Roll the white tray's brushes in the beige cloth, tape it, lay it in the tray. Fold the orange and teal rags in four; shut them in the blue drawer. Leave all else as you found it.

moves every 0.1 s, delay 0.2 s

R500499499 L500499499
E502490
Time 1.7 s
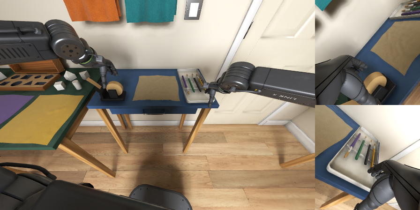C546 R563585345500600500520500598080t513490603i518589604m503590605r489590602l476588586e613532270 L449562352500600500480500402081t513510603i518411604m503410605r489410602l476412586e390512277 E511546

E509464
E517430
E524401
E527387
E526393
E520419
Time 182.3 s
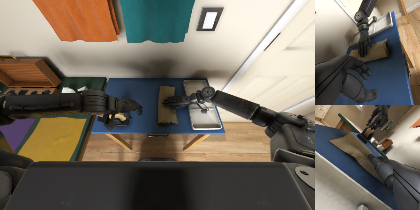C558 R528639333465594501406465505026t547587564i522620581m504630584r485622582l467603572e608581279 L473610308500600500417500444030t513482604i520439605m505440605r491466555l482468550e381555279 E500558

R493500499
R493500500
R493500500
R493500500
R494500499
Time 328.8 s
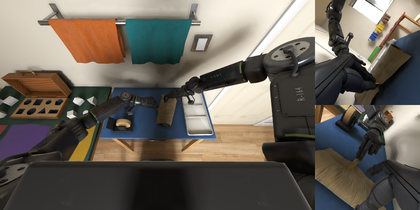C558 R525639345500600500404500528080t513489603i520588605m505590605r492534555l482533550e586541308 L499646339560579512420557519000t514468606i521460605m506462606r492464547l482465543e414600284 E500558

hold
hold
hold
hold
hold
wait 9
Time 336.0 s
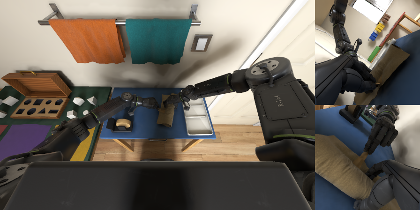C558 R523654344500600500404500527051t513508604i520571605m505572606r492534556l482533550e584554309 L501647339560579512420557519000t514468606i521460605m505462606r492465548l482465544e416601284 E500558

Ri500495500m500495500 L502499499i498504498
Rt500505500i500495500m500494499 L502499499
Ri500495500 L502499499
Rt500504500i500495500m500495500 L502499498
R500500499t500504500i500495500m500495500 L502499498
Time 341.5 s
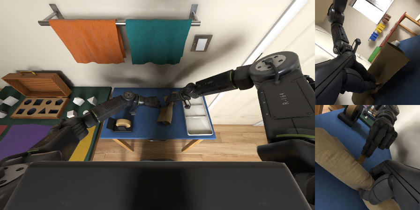C558 R523648344500600500404500528007t514528603i520549605m506548605r492536547l482535543e584549309 L504642338560579512420557519000t513468606i520460605m505462606r492465548l481466544e414599285 E500558

R500479499t501512496 L500484499
R500480499 L501484499
R500480499 L501484499
R500480499 L501485499
R500481499 L500486499
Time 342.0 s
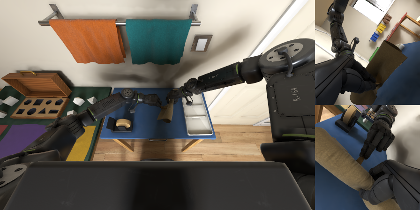C558 R523639344500600500404500528007t514529603i520548605m505547605r492536547l482535543e585541308 L504635338560579512420557519000t513468606i520460605m505462606r492465548l481466544e412597286 E500558

R500484499 L500488499
R500488499 L500491499
R500492499 L500494499
L500496499
L500498499
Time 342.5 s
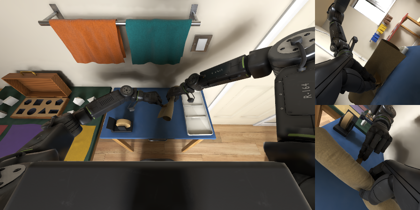C558 R523633344500600500404500528007t514529603i520548605m505547605r492536547l482535543e585535307 L505631338560579512420557519000t513468606i520460605m505462606r492465548l481466544e410595287 E500558

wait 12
Lt500492497i499501500m500500499r500500501l501500501
Lt499502499i501489502m500489500r500502503l501502502
Lt499512499i501482501m500479501r500501506l501501505
Lt500515499i501482501m500480500r500500504l500501503
Li499487499m500486500r500500503l500500502
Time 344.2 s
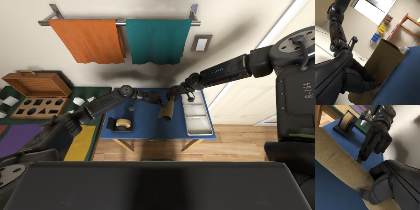C558 R523633344500600500404500528007t514528603i520548605m505547605r492536547l482535543e585535307 L505631338560579512420557519004t513470605i521452606m506453606r492466551l482467546e410595287 E500558

Lr500500502l500500501
Lm500498500
Lt500501500l500500502
hold
hold
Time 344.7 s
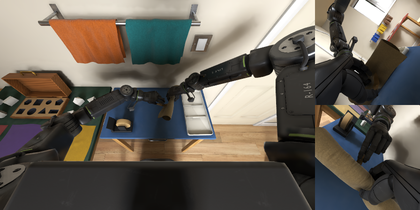C558 R523633344500600500404500528007t514528603i520548605m505547605r492536547l482535543e585535307 L505631338560579512420557519030t513482604i520439605m506439606r492466555l482467549e410595287 E500558

L500499499
L500498499
L499498499
L499498499
L499498499
L499498499
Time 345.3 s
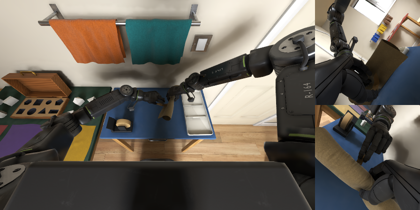C558 R523633344500600500404500528007t514528603i520548605m505547605r492536547l482535543e585535307 L504630338560579512420557519030t513482604i520439605m506439606r492466555l482467550e410595287 E500558

L499498499
Le500497503
L500498499
hold
hold
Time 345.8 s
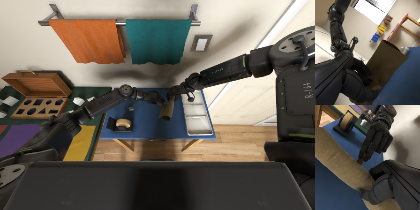C558 R523633344500600500404500528007t514528603i520548605m505547605r492536547l482535543e585535307 L504630338560579512420557519030t513482604i520439605m506439606r492466555l482467550e409594287 E500558

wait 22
L499502499
L499504499
L499507499
L499510499
L499512499
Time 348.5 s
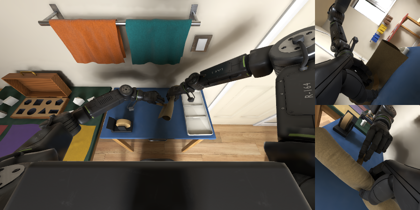C558 R523633344500600500404500528007t514528603i520548605m505547605r492536547l482535543e585535307 L504631338560579512420557519030t513482604i520439605m506439606r492466555l482467550e410594287 E500558

L499513499
L498512500
L498510500
L499508499
L500505499
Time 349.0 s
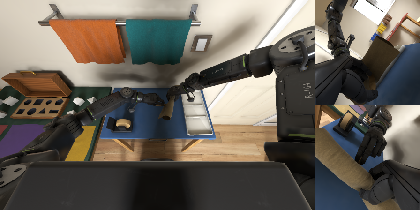C558 R523633344500600500404500528007t514528603i520548605m505547605r492536547l482535543e585535307 L503636338560579512420557519030t513482604i520439605m506439606r492466555l482467550e412597286 E500558

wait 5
Lt499501501
hold
hold
hold
hold
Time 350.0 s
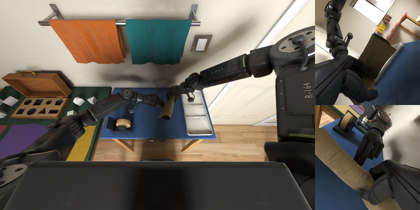C558 R523633344500600500404500528007t514528603i520548605m505547605r492536547l482535543e585535307 L503638338560579512420557519030t512482605i520439605m506439606r492466555l482467550e412598286 E500558

hold
Lt500500499
hold
hold
hold
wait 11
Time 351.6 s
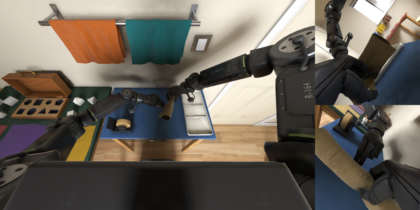C558 R523633344500600500404500528007t514529603i520548605m505547605r492536547l482535543e585535307 L503638338560579512420557519030t512482604i520439605m506439606r492466555l482467550e412598286 E500558

L499500499500500499500t500504500i500496500m500496500
L499499499500500498500t500510500i500490500m500490500
L498499499499500496500t500511500
L498498499499500495500t501510500
L497499499499500494500
L497499499499500494500t500501500
L497499500498500493500t500499500
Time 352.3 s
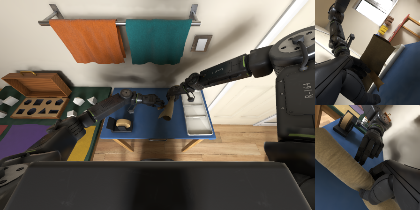C558 R523633344500600500404500528007t514528603i520548605m505547605r492536547l482535543e585535307 L503638338564576511424562519051t513494604i520430605m506429606r492466555l482467550e413599284 E500558

L498498500498500493500t500498500
L498499500499500494500
L499499499499500495500
L499499499
L499499499499500498500
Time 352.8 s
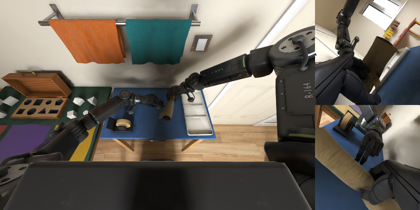C558 R523633344500600500404500528007t514528603i520548605m505547605r492536547l482535543e585535307 L502637338571570510430569517050t513492604i520429605m506429606r492466555l482467550e415602282 E500558

hold
hold
hold
hold
hold
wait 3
